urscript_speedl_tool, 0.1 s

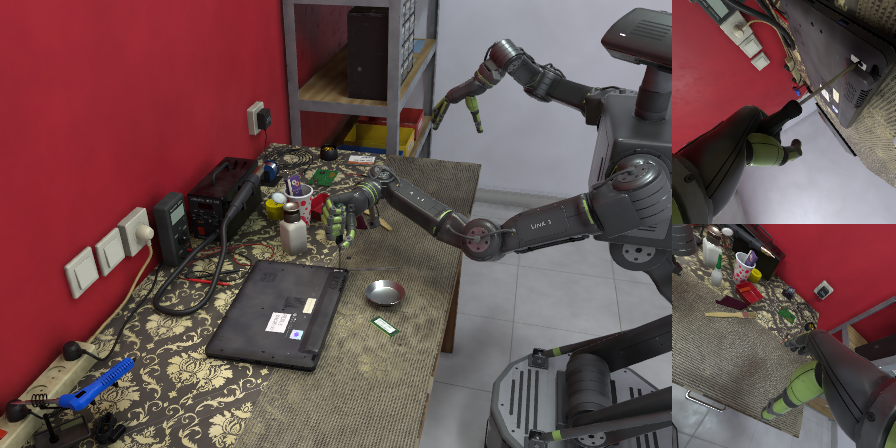R 312 661 1587, 0 100 0, -96 0 29, 96, tips 15 -12 123, 21 106 124, 4 106 125, -13 107 122, -28 104 102. L -10 727 1139, 3 9 -100, 100 -3 2, 0, tips 34 -44 120, 20 -42 64, 5 -39 64, -10 -37 60, -23 -37 55. Camera 880, -1 52 86, 100 2 0

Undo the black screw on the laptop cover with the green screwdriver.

speedl(in_tool([0.000, 0.000, 0.000, 0.00, 0.00, 0.00]), a=5) # right
rq_move(0) # right
set_thumb([0.000, 0.000, 0.000]) # right
set_index([0.000, 0.000, 0.000]) # right
set_middle([0.000, 0.000, 0.000]) # right
set_ring([0.000, 0.000, 0.000]) # right
set_little([0.000, 0.000, 0.000]) # right
speedl(in_tool([-0.056, 0.020, -0.010, -0.38, 0.01, 0.03]), a=5) # left
rq_move(255) # left
set_thumb([0.000, 0.000, 0.000]) # left
set_index([0.000, 0.000, 0.000]) # left
set_middle([0.000, 0.000, 0.000]) # left
set_ring([0.000, 0.000, 0.000]) # left
set_little([0.000, 0.000, 0.000]) # left
